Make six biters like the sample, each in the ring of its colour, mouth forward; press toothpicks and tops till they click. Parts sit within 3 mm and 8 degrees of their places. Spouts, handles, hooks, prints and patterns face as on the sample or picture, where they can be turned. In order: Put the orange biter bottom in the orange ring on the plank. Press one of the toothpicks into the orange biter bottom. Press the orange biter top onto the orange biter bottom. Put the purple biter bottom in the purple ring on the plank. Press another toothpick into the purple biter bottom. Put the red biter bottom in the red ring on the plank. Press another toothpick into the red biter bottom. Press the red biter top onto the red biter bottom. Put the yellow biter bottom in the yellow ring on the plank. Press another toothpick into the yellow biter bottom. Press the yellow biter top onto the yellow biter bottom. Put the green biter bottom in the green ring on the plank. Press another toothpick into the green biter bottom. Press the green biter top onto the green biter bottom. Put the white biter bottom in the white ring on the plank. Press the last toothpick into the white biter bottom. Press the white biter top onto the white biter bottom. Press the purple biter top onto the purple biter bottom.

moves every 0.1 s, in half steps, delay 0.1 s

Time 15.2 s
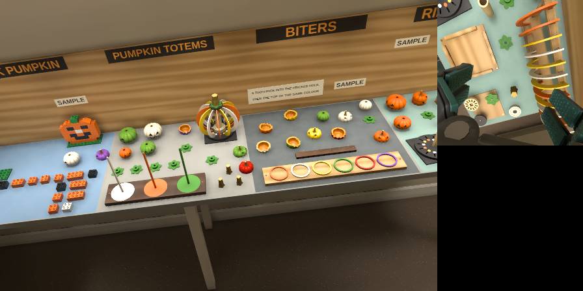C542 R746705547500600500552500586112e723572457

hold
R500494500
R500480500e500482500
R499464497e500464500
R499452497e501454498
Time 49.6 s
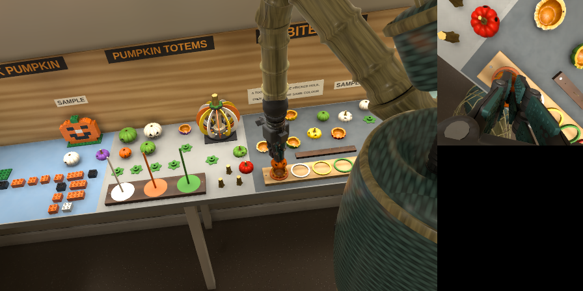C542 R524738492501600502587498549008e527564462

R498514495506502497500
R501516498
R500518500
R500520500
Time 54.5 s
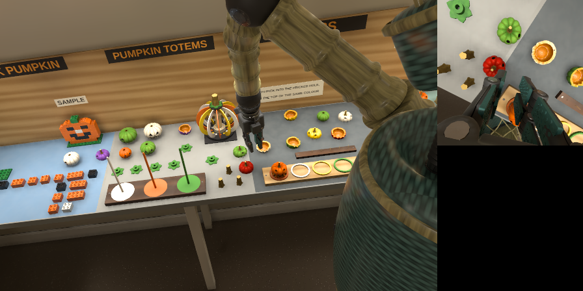C542 R500730507502600506595496530038e505574437

R408478555504520502527e491516509
R405474553504520505500e486520508
R405474548504520505500e488520514
R406476547504520502500e490522522
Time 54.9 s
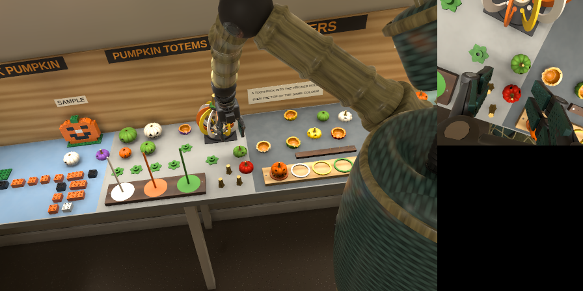C542 R479725519502600508599497515064e502579439

R408476552504520502500e486528522
R408478555504520502500
R409478557504520502500
R410484560504522502500
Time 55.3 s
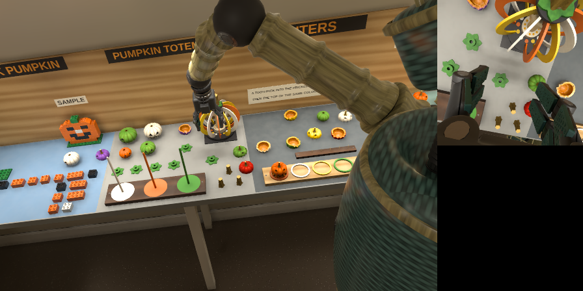C542 R459720530503600509600497499077e497588442

R415490567504522505500
R422498576504520505500
R428504581504520502500
R435512585504520502500
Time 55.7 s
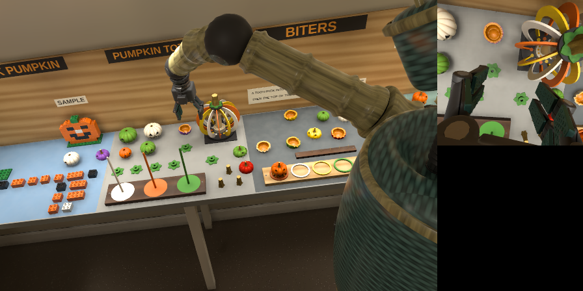C542 R440718546503599511598498483077e492604452

R444524586505518503500
R455548578505514503500e493604567
R467574564504512502500
R482598541
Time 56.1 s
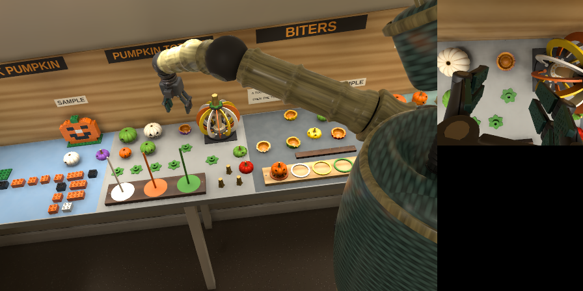C542 R429725563505599513595499470077e490627467

R494606519501504503500
R500596504
R503578499
R503546499
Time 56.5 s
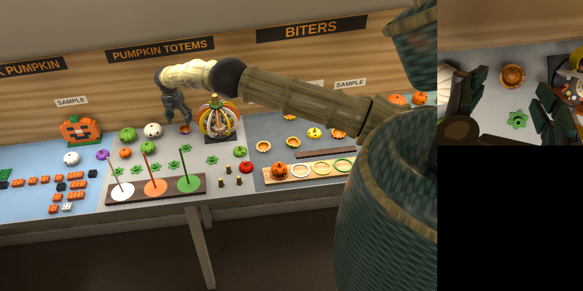C542 R427746567505599512594499467077e491642473

hold
hold
R497496496502498501500
R497500496
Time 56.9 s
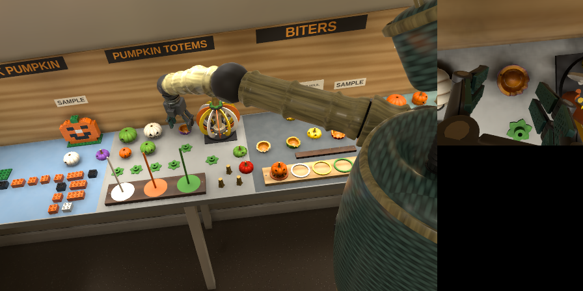C542 R427750567505599513594500467077e491643473

hold
hold
hold
R502498501
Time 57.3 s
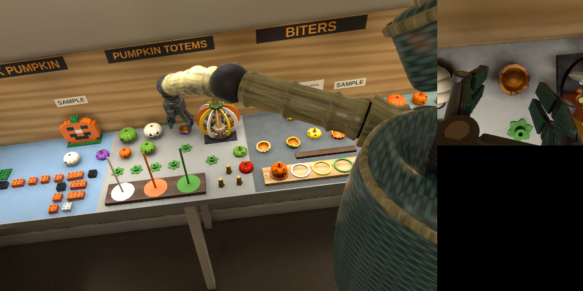C542 R427750567504599513595500468077e490643472

hold
R502500501
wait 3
R508518507500500500495
R515536515
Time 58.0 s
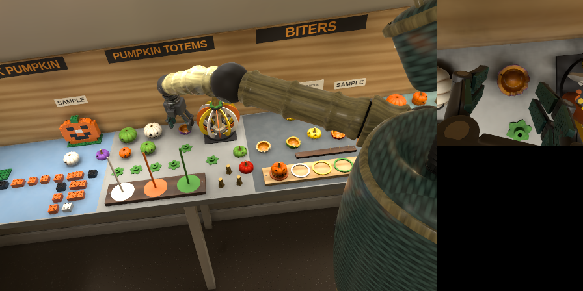C542 R427750567504599513595500468077e491644473

R511538513
R503524504
R499510497
hold
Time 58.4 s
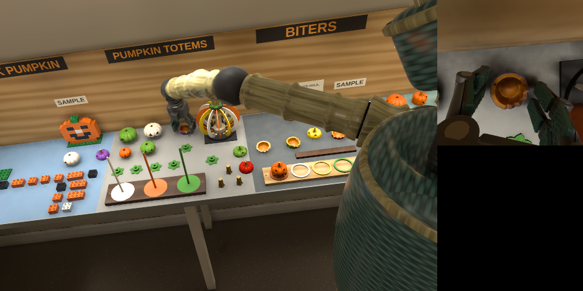C542 R429757569504599513595500468072e492648475

hold
R504500502500502500481
hold
R500498500500500500500
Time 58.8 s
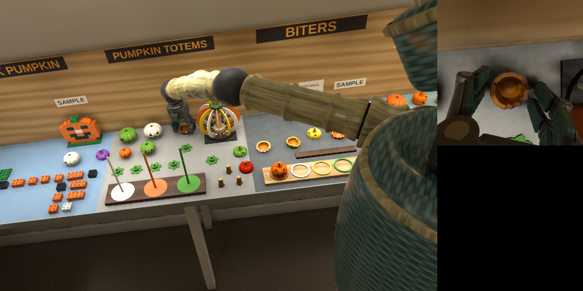C542 R429757570505599513594500467059e492648475

hold
R499498497
R499500497500500500495
hold
